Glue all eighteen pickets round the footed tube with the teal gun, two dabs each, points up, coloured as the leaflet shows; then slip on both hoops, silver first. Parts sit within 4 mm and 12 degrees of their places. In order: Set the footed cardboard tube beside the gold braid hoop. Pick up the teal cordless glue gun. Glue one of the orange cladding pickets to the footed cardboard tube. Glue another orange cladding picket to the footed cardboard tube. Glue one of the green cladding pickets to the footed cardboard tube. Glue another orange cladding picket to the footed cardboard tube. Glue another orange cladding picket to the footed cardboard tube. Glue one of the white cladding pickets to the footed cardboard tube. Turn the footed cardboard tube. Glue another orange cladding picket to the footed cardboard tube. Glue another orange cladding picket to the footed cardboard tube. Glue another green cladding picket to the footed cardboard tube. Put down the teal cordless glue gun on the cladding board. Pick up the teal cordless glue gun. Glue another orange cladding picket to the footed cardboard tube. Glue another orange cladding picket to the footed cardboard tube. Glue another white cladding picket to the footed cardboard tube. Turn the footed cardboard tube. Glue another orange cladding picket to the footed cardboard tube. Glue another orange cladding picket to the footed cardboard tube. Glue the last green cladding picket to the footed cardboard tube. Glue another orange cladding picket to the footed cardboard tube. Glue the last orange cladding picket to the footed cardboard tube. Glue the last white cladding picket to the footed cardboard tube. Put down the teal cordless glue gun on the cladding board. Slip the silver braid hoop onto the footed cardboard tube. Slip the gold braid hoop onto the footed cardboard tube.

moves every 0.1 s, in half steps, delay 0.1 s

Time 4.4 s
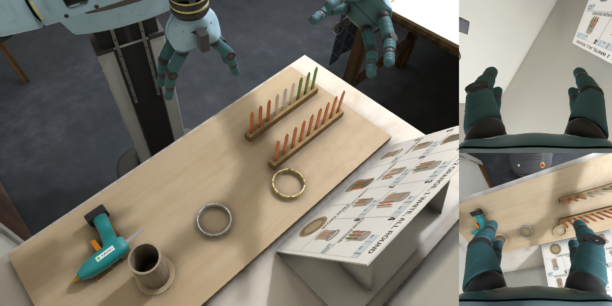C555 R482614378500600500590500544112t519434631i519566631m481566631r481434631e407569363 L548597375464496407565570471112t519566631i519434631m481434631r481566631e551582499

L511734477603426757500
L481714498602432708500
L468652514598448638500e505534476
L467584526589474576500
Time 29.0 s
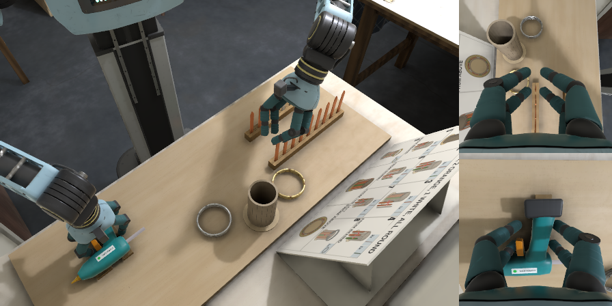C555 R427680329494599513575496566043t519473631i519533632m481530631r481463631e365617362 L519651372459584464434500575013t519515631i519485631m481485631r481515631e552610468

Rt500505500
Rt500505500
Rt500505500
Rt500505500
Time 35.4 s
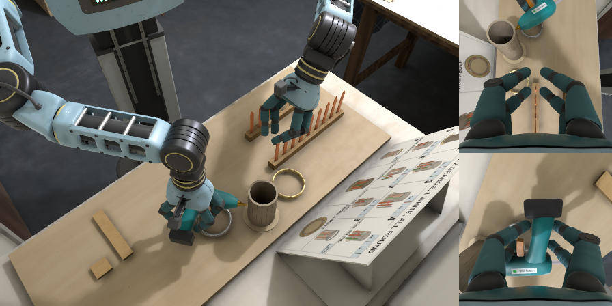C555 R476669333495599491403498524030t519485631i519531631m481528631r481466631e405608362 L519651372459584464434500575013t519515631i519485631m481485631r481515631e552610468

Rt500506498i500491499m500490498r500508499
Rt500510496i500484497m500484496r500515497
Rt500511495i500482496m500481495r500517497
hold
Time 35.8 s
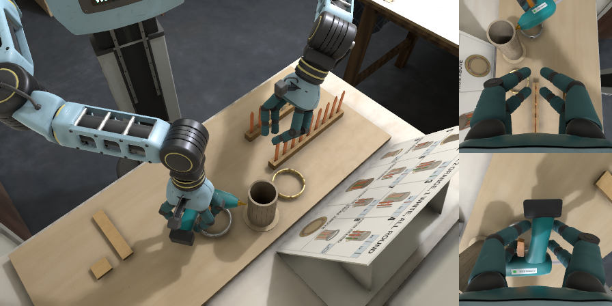C555 R476669333496599490403498524028t519486630i519530631m481527631r481468630e405608362 L519651372459584464434500575013t519515631i519485631m481485631r481515631e552610468

hold
Rt500511496r500512498
Rt500509497i500486497m500485496r500509498 L497502503
Rt500508498i500488498m500487497r500506499 L497512503
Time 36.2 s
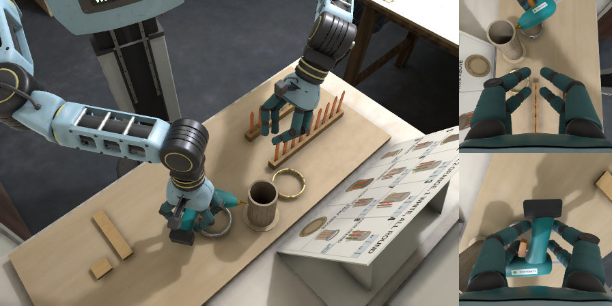C555 R476669333496599490403498524028t519486630i519530631m481527631r481470630e405608362 L519651372459584464434500575013t519515631i519485631m481485631r481515631e552610468

Rt500507498i500490498m500489497r500505499 L497522503
Rt500506498i500491499m500490498r500505500 L499532502
R497506503i500492499m500491498 L499534502
R497526503i500493499r500506499 L497532503
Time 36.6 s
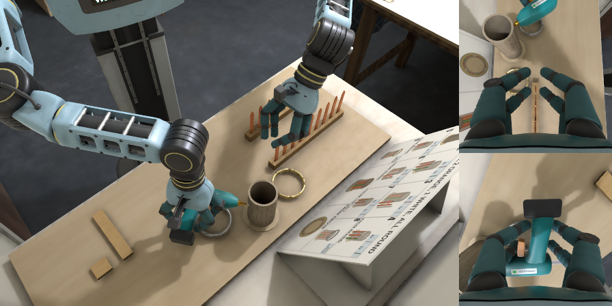C555 R476669333496599490403498524029t519485631i519531631m481528631r481466631e405608362 L519656373459584465435500576013t519515631i519485631m481485631r481515631e552611469

R497540503t500505498m500492498 L497524503
R496532501
Ri500493499r500506499
hold
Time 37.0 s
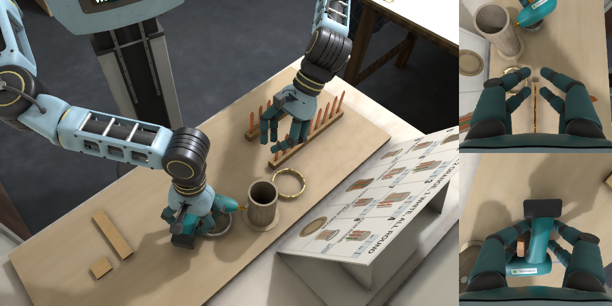C555 R476675333495599491403498524029t519485631i519531631m481528631r481466631e405610363 L519660373459584464434500576013t519515631i519485631m481485631r481515631e551612469

hold
Rt500506498m500491498r500507499 Lt500496500i500503500m500503500r500497500
Rt500509497i500486497m500485497r500513498 Lt500495500i500505500m500505500r500495500
R499498502t499512496i500483496m500482495r500517497 Lt500495500
Rm500482495 Lt500495500i500505500m500505500r500495500
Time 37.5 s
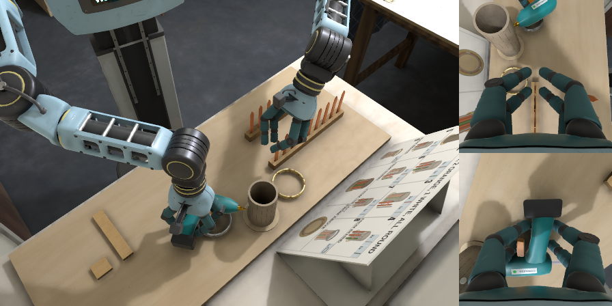C555 R476675333496599491403498524029t519486630i519530631m481527631r481467631e405611363 L519660373459584464434500575006t519511631i519488631m481488631r481512631e551612469

Ri500483496m500482495r500514497 Lt500495500i500505500m500505500r500495500
Lt500495500i500505500m500505500r500495500
Lt500499499i500501499m500501499r500499499
Lt500496498i500506497m500506497r500494497
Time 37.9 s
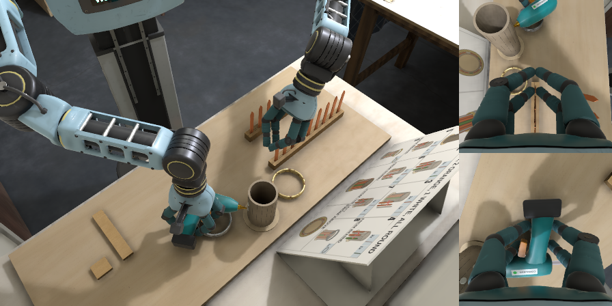C555 R476675333496599490403498524028t518486631i519530631m481527631r481470630e406611363 L519659373459584464434500575000t519506632i519492632m481492632r481508632e551612469

Lt500498498i500504497m500504497r500496497
Lt500497499i500505498m500505498r500495498
Lt500498499i500503499m500504499r500496499
hold
Rt500510496i500485496m500483495r500510498 L498496500
Rt500508497i500487498m500486497r500507499 L496476501m500504498r500496498
Rt500507497i500489498m500488497r500505499 L496450501500496500500
Ri500491498m500489497r500504499 L489436498499486496500
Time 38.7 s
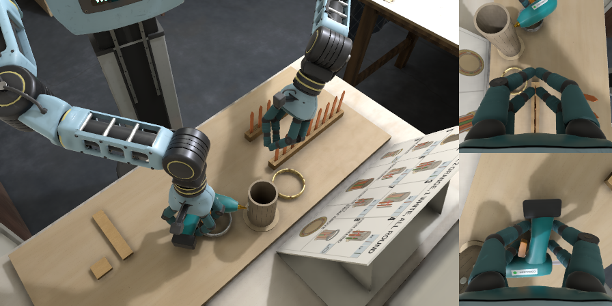C555 R476675333496599490403498524028t518485631i519530631m481527631r481469631e406611363 L519659373459584464434500575000t519506631i519492631m481493631r481507631e551612469

Rt500506498i500492498m500490498 L480440494498470492500
Rm500491498 L466458487497460488500
R494496501i500493499m500492498r500506499 L455476482495456489500
R478496495t500505498 L447492475495454489500
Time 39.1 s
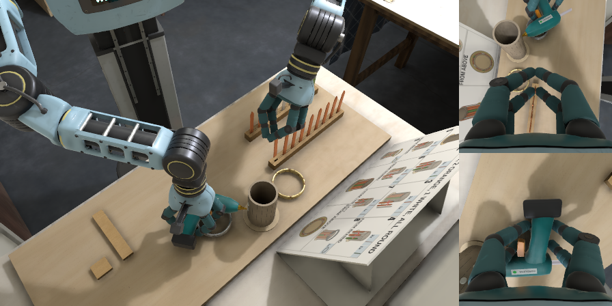C555 R476675333496599490403498524029t519485631i519530631m481527631r481467631e406611363 L517649372468585459424503565000t519506631i519493631m481493631r481507631e552609469

R454496488r500505499 L444502472495454489500
R426494482 L442508470497454486500
R404488477t500505499i500493499 L441508468497454486500
R394484475 L441508468495454487500e467524421
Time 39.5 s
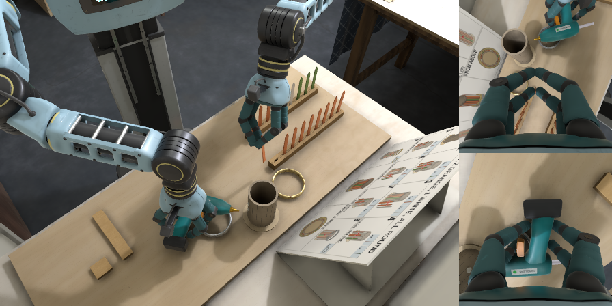C555 R470675332496599490403498524029t519485630i519531631m481528631r481466630e399611360 L509649367486586450410510543000t519506631i519493631m481493631r481507631e550612462

R391480474m500492499 L441508468495454487500
R402482477 L444510470495454487500
R418484482 L446512469495452487500
R446488490 L445512468495452487500
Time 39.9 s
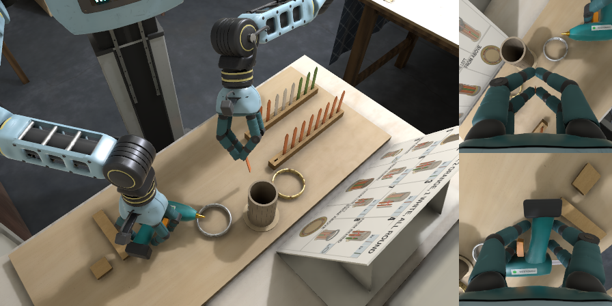C555 R450672327496599490403499524029t519485631i519531631m481528631r481466630e379609357 L499651360510584447403519513000t519506631i519493631m481493631r481507631e542618444

L447512467497454486500
R492496500 L449512467497454488500
L452512468497456488500e418506420
L464508478498468490500
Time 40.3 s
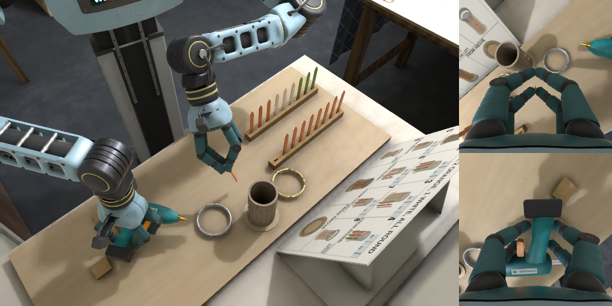C555 R445671325496599490403498524030t519485631i519531631m481528632r481466630e376609357 L490653354530582451405526485000t519506631i519493631m481493631r481507631e528621430

L479504490499482494500
hold
hold
hold
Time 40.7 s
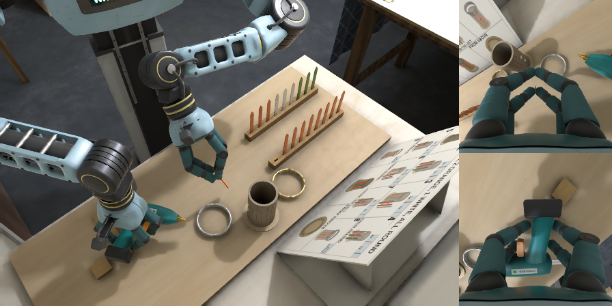C555 R445671325496599491403498524030t519485631i519531631m481528632r481466630e376609357 L487654352538580454408529474000t519506631i519493631m481493631r481507631e524621426

hold
hold
hold
hold
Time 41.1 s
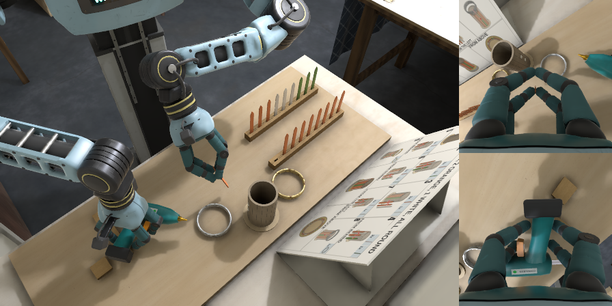C555 R445671325496599491403498524030t519485631i519531631m481528632r481466630e376609357 L487654352538580454408529474000t519506631i519493631m481493631r481507631e524621426

L501498504
R503496503 L503498503
hold
hold
hold
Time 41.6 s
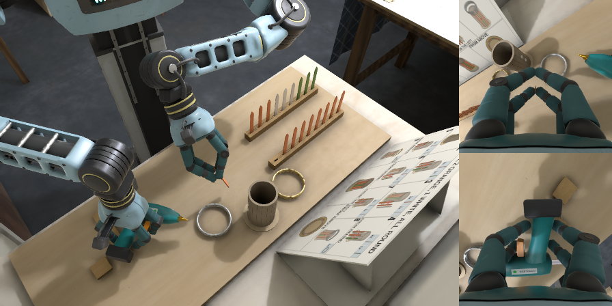C555 R446671325496599491403498524030t519485631i519531631m481528632r481466630e376609357 L487654352538580454408529474000t519506631i519493631m481493631r481507631e524621426

L513504487
L526510469
L537514448
L539516438498502500500
L537514438
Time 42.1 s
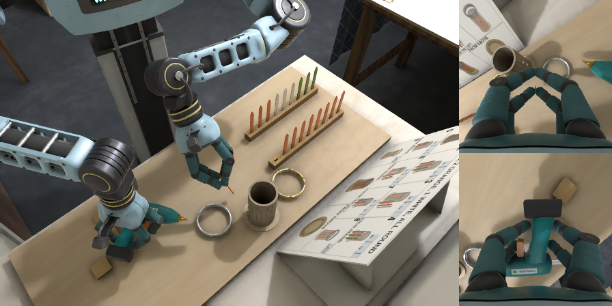C555 R446671325496599491403498524030t519485631i519531631m481528632r481466630e376609357 L490655347538581455408529475000t519506631i519493631m481493631r481507631e524620426

L531514448
L524510464e493490489
L517508477498500499500
L512506489
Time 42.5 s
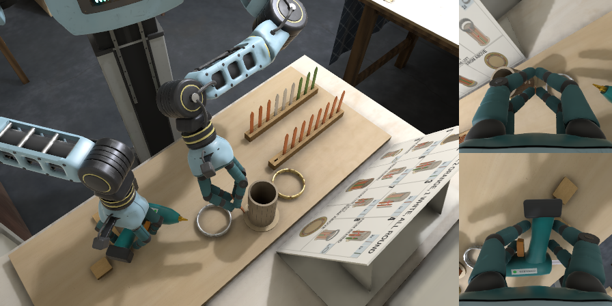C555 R446671325496599491403498524030t519485631i519531631m481528632r481466630e376609357 L496658337538581454408529475000t519506631i519493631m481493631r481507631e522619423

L507506496
L504504499
L502502501
L498498500503500493500t500502500i500500499m500500499r500500499
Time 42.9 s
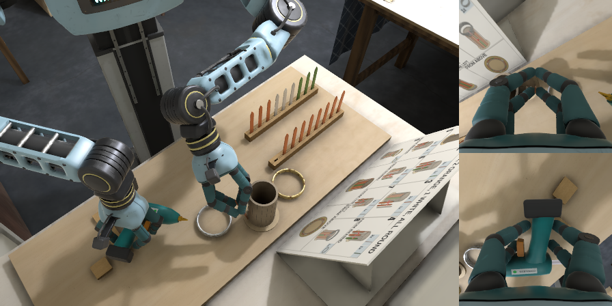C555 R446671325496599491403498524030t519485631i519531631m481528632r481466630e376609357 L498659335538580454408530475000t519506631i519493631m481493631r481507631e522619423

L494494501505500485500t500509500i500493500m500493500r500507500
L492492500508500472500t500513500i500488500m500488500r500512500
L492492500509500461500t500511501i500489501m500489501r500511501
L492492500512500456500
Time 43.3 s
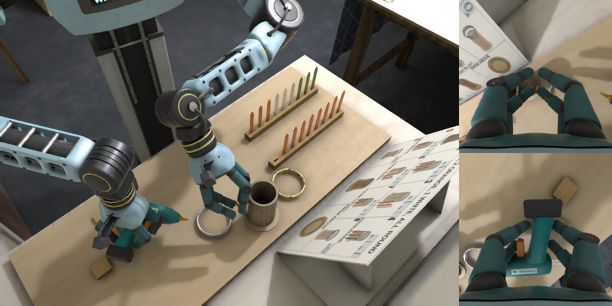C555 R446671325496599491403498524030t519485631i519531631m481528632r481466630e376609357 L497659335544578456410537475010t519513631i519487631m481487631r481513630e519618421

L492492502514500454500t500503500
L495492503514500454500
L501490504512500456500i500499500
L512490507507500470500e476486485
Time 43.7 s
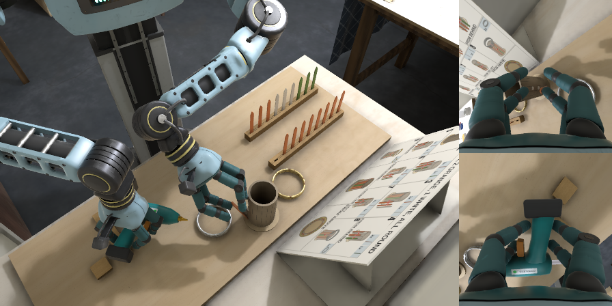C555 R446671325496599491403498524030t519485631i519531631m481528632r481466630e376609357 L497658335564566461424561479023t519520631i519481631m481480631r481519631e510616415

L523490509
R501498504t500505498i499494499m499492498r499506500 L529492512
L529496512
L523496509500500500500
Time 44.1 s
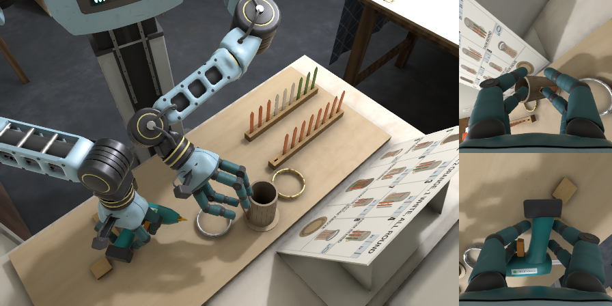C555 R445671325496599491403498524030t519485631i519531631m481528631r481466630e376609357 L500656335572558463433572482024t519520631i519480631m481480631r481520631e509614414

L514498507
L508498506
L505498505
L507498504
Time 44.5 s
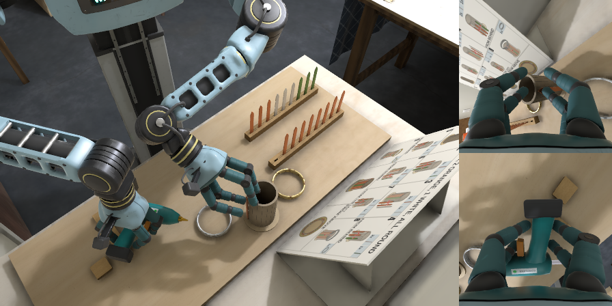C555 R446671325496599491403498524030t519486631i519531631m481528631r481466631e376609357 L502656336572558463433572482024t519520631i519480631m481480631r481520631e511614415

L507500504
hold
hold
L501498504
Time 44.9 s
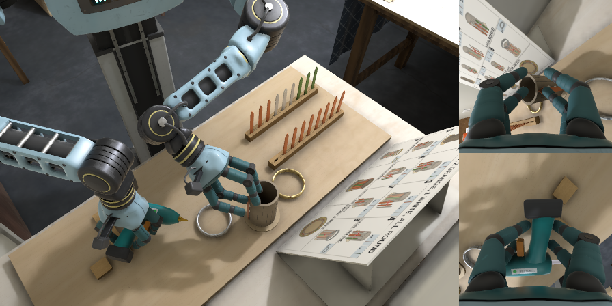C555 R446671325496599491403498524030t519486631i519531631m481528631r481466631e376609357 L504656337572558463433572482024t519520631i519480631m481480631r481520631e512614416

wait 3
L491480506502510508500t500495500i500505500m500505500r500495500
L482462512506522515500
L482458531507532523500t500499500i500501500m500502500r500498500
L492470553508534527500t500496499i500507498m500507498r500493498
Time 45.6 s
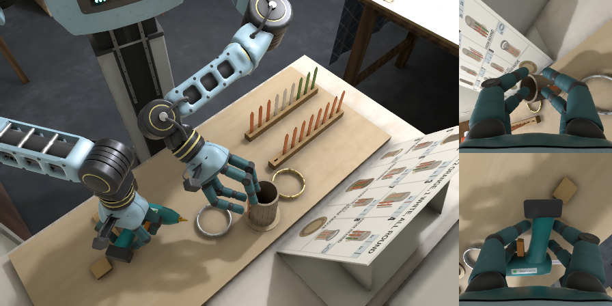C555 R445671325496599491403498524030t519486631i519531631m481528631r481466631e376609357 L501652337566563459428568488016t519516631i519484631m481484631r481516631e518613418

L502484569506534527500t500499500i500501500m500501500r500499500e593498563
L507492576506534527500
L509496576508536527500
L509498576511536528500
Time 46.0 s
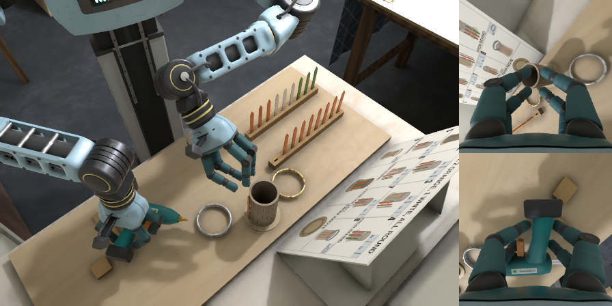C555 R446671326496599491403498524030t519486631i519531631m481528631r481466631e376609357 L501650348546574450418556507013t519515631i519486631m481486631r481514631e534613430

L510500578511536528500
R503496503 L512498577509536529500
R522496513 L512500577509536529500
R545494525499498502500 L511498575509536529500e553478603
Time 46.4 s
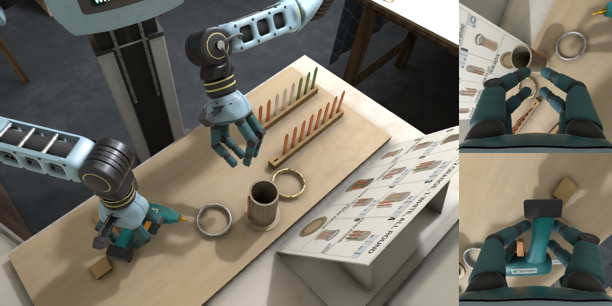C555 R446671326496599491403498524030t519486631i519531631m481528631r481466631e377609357 L502650361522582447413541528014t519515631i519485631m481485631r481515631e545612447

R572494537 L511500575509536529500
R593492546497498503500 L511500575509536529500
R606492549497500503500 L511500575509536529500
R607490545497500503500 L511500575511536528500
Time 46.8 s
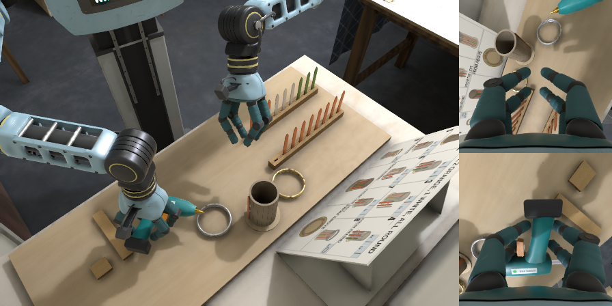C555 R459670332494599490403497523030t519486631i519531631m481528631r481466631e390609358 L503650374496586449416525548014t519515631i519485631m481485631r481515631e552608465

R593492530 L509500574508536527500
R572496516 L509500574508536527500
R542498505 L508500570508536527500
L509498564508534527500
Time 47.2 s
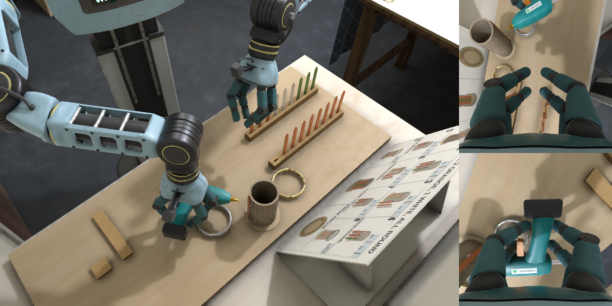C555 R473670336492599489403495523030t519486631i519531631m481528631r481466631e403609361 L505651385476586456424511564014t519515631i519485631m481485631r481515631e554603477

L504498544
L501498522502512510500
Ri499493499m499491498r499506499
hold
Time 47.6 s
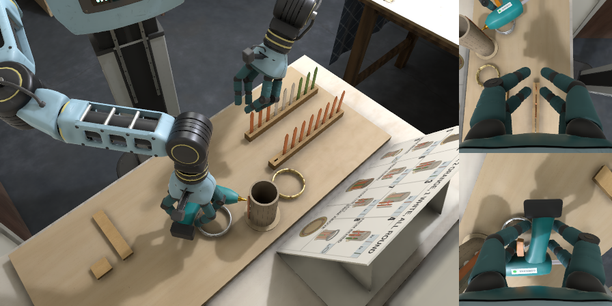C555 R476670336493599489403496523030t519486631i519531631m481528631r481466631e406608362 L506651394460584464434501575014t519515631i519485631m481485631r481515631e554599486

hold
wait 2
R496496501 L496498501
R494496499 L494498501
hold
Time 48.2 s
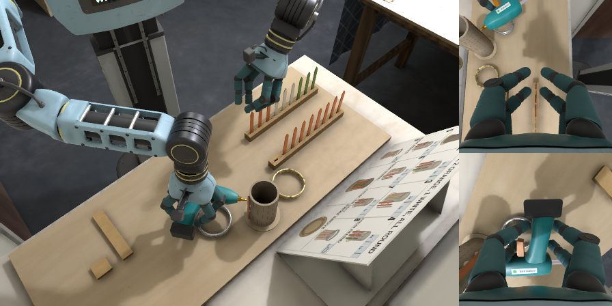C555 R476670336493599489403496523030t519486631i519531631m481528631r481466631e405608362 L506651394459584464435500576014t519515631i519485631m481485631r481515631e554599486

hold
hold
hold
Rt500507497i499488498m499486496r499511498
Rt500511496i499483496m499481494r499517497
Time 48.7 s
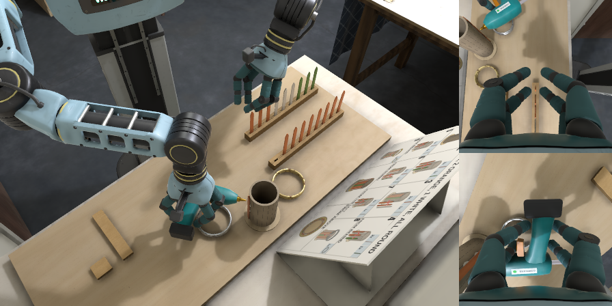C555 R475669336493599489403496523029t519486631i519531631m481528631r481466631e405608362 L505651394459584464435500576014t519515631i519485631m481485631r481515631e554599486

Ri499482496m499481494r499517497
Ri499483496m499482494r499515497
Ri499484496m499482494r499512497
Rt500512495i499484496m499482494r499512497
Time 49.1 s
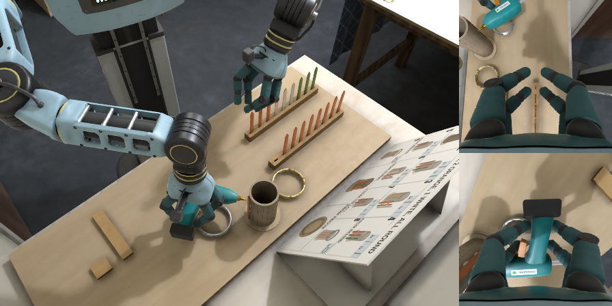C555 R475669336493599489403496523028t519485631i519530631m481527631r481470630e405608362 L505651394459584464435500576014t519515631i519485631m481485631r481515631e554599486

Ri499484497m499482495r499511498
Rt500510496i499485497m499484495r499510498 L496500501
Rt500508497i499488497m499486496r499507499 L496508501
Rt500507498i499490498m499488497r499505500 L496520501
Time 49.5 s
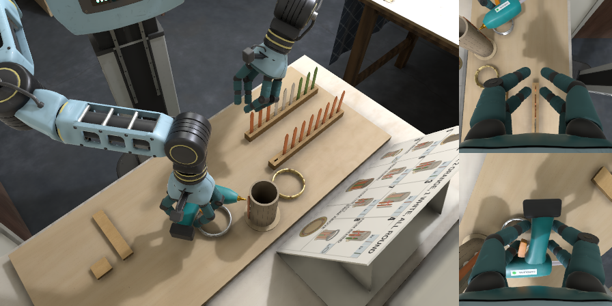C555 R475669336493599489403496523028t519485630i519530631m481527631r481469630e405608362 L505651394459584464435500576014t519515631i519485631m481485631r481515631e554600486

Rt500506498i499491499m499489498r499505500 L499530502
R499502502i499493499m499491498r499505499 L499536502
R499522502t500506498i499493499m499491498r499506499 L499534502
R497540503i499493499m499492498r499506499 L497528503
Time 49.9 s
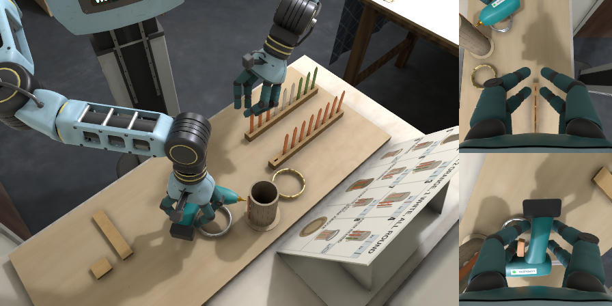C555 R475670336493599489403496523029t519485631i519530631m481527631r481467631e405608362 L505655394459584464435500576014t519515631i519485631m481485631r481515631e554601485

R497536503t500505498i499494499m499492498r499506499
R496520501i499494499m499492498r499506499 L496506501
Ri499494499m499492498r499506499
hold
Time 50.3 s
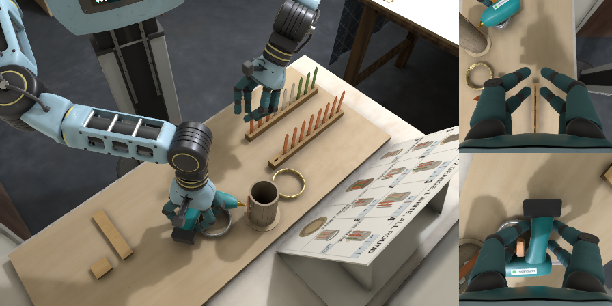C555 R475676336493599489403495523029t519485631i519530631m481527631r481466631e406611363 L505659394459584464435500576014t519515631i519485631m481485631r481515631e554602485

Ri499494499m499492498r499506499
R499496502t500506498i499492499m499490498r499508499 Lt500495500i500505500m500505500r500495500
Rt500510497i499485497m499484496r499515498
Rt500512496i499483496m499482495r499517497 Lt500495500i500505500m500505500r500495500
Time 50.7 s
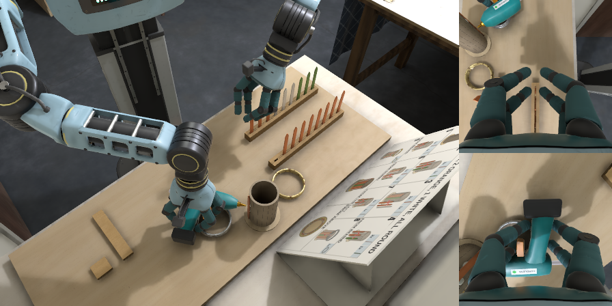C555 R475676336493599489403496523029t519485631i519530631m481527631r481466631e406611363 L505659394459584464435500576010t519513631i519487631m481487631r481513631e554602485

Ri499483496m499482495r499516497 Lt500495500i500505500m500505500r500495500
Ri499483496m499482494r499513497 Lt500495500i500505500m500505500r500495500
Ri499483496m499482494r499512497 Lt500495500i500505500m500505500r500495500
Ri499483496m499482495r499512498 Lt500499499i500503498m500503498r500496498
